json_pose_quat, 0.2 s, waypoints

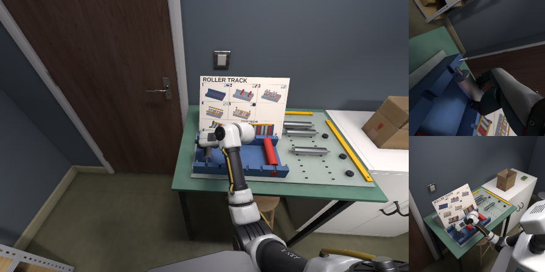R 566 -137 87, 52 -10 -85, 27 96 5, 29, tips 15 25 124, 24 69 125, 7 70 125, -11 43 56, -22 42 51. Base. Camera 72 -19 653, 69 -14 -71, -20 -98 0
{"arm": {"position": [0.566, -0.137, 0.087], "rotation": [0.276, 0.136, 0.951, -0.014], "gripper": 0.029, "thumb": [0.015, 0.025, 0.124], "index": [0.024, 0.069, 0.125], "middle": [0.007, 0.070, 0.125], "ring": [-0.011, 0.043, 0.056], "little": [-0.022, 0.042, 0.051]}, "base": [0.000, 0.000, 0.000]}

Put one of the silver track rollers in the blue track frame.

{"arm": {"position": [0.566, -0.137, 0.076], "rotation": [0.284, 0.136, 0.949, -0.014], "gripper": 0.014, "thumb": [0.017, 0.053, 0.115], "index": [0.022, 0.054, 0.121], "middle": [0.006, 0.055, 0.119], "ring": [-0.010, 0.043, 0.056], "little": [-0.022, 0.041, 0.051]}}
